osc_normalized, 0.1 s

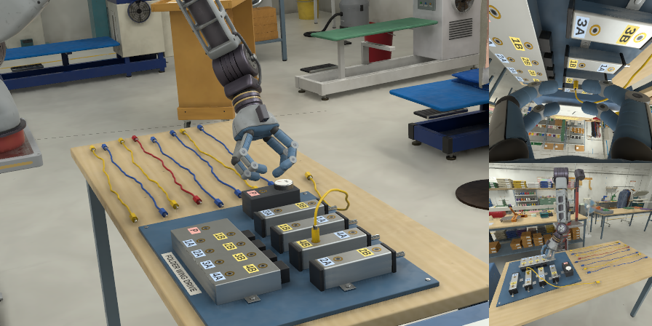R 698 -311 143, 2 -61 -79, 99 14 -9, 31, tips 18 -24 131, 18 24 131, -18 24 131, -18 -24 130. Base. Camera 151 -1682 661, 32 89 -31, 93 -36 -7

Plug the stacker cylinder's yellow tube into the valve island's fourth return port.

[0.068, 0.102, 0.009, 0.106, 0.021, -0.019, 0.49, 0.000, 0.000, 0.000, 0.000, 0.000, 0.000, 0.000, 0.000, 0.000, 0.000, 0.000, 0.000, 0.000, 0.000, 0.000]
